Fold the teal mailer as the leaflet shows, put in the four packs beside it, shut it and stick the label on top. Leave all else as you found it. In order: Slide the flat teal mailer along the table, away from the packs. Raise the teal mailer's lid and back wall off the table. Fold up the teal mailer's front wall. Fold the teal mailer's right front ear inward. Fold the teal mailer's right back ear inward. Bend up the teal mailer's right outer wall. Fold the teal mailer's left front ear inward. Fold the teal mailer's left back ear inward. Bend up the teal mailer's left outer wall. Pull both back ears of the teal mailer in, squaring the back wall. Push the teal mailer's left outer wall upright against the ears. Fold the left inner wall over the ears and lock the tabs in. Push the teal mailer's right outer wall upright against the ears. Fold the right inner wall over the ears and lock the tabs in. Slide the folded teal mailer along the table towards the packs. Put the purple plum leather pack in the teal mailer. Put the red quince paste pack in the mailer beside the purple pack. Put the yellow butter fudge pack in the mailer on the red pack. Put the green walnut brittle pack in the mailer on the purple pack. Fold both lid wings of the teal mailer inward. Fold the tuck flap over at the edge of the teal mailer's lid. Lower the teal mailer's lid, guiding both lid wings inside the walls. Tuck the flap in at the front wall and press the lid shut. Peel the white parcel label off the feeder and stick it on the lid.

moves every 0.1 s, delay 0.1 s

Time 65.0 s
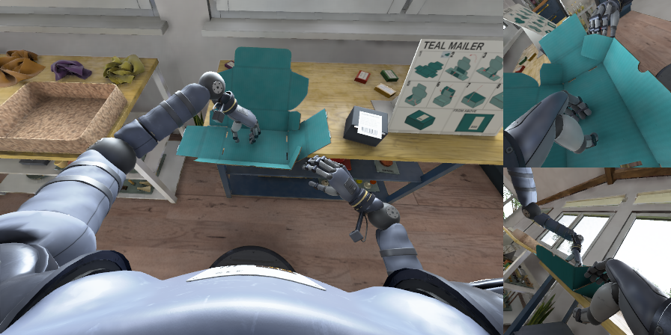C559 R548629320437553557461415536063t515508624i521586626m504585625r488586622l473590609e591622208 L495632359490599491401489493036t515479624i521428625m504428625r487427621l473424609e420589310 E503559

hold
R499494499497499497500t500508500i500493500m500492501r500492500l500493500 L497508498
R497485496495498494500t500512500i500489500m500488501r500488500l500489500 L497500497t500496500i500502501m500494504r500504500l500504500
R495474493491497490500i500489500m500489500r500488500l500489500 L495491494498499502500t500495500i500503501m500503501r500505500l500505500
R492466492489496487500t500503500i500495500r500495500l500496500 L491483489500497501500t500495500m500509498r500505500l500505500
R486466498489495486500t500502500i500496500r500497500l500496500 L478477479503492499500t500495500i500505500m500512497r500505500l499505500
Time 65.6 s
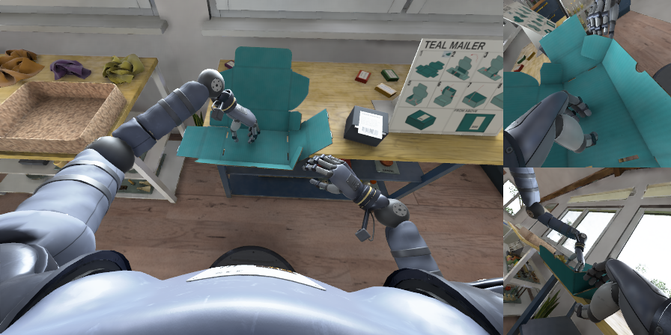C559 R547623317441563551453422541043t515518624i521577626m504575626r488576622l473580609e602616208 L494630357488599489401487493035t515476624i521430625m504423628r487430621l473427609e419588309 E503559

R481472508489493486500t501500500m500499500r500499500 L466477468506488498500t500496500i500506500m500509498r500505500l499505500
R479477516489493487500t501508499i499494499m500497500l500497500e528478565 L460480464507486497500t500496500i500506500m500506500r500505500l500505500
R479481522489493487500t500502500i500498500m500499500e498507565 L461482464507486496500t500496500i500506500m500505500r500505500l500505500
R478484524488493487500i500500499e481519569 L462484464506486495500t500496500i500506500m500505500r500505500l500505500
R477486526488493487500i500502500m500501500e477512575 L460487463505486494500t500495500i500506500m500506500r500505500l500505500
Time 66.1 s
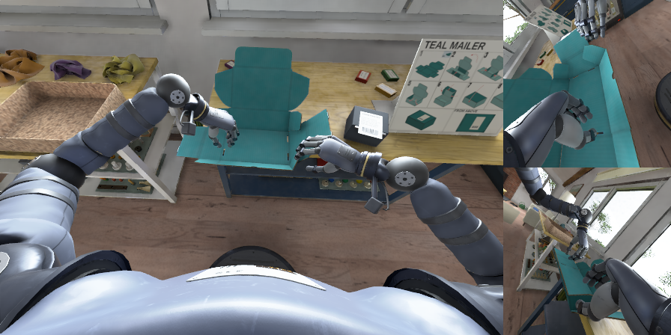C559 R537609323457586527428449547034t515522624i521571625m504572625r488573622l473575609e621604243 L475617340495600500405495469016t515469624i521438626m504438626r487438622l472435609e388585289 E503559

R475496530489492487500e473503574 L457495463504487491500t500495500i500506500m500505500r500505500l500505500e446470435
R473508533490491486500e468499569 L455502464504488488500t500495500i500506500m500505500r500505500l500505500
R473517534491491486500 L456505465504489486500t500495500i500507500m500506500r500505500l500505500
R475522533492492487500 L459506466503490486500t500495500m500506500r500505500l500505500
R480522529494493488500 L472509476504490489500t500495500r500504500l500505500
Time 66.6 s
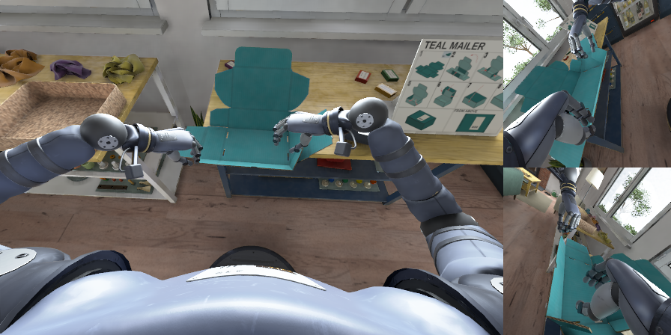C559 R525613339479598503411480542037t515521624i521572625m504572625r488573622l473575609e604603279 L453616321514599509416517448000t515462625i521447626m504446626r487446622l472443609e364557252 E503559

R484520525496494489500 L489514489505491492500t500498499i500503499m500501499
R486518523496494490500 L500518496505493493500t501489496i500507497m500503498
R489515519496495491500 L504517498504494495500t502481492i499511495m501505497
R494510513498497494500 L507514499503496496500t501486495i499508497m501504499
R498506509499498496500 L509511500503497497500t501497499i500503499m500500501
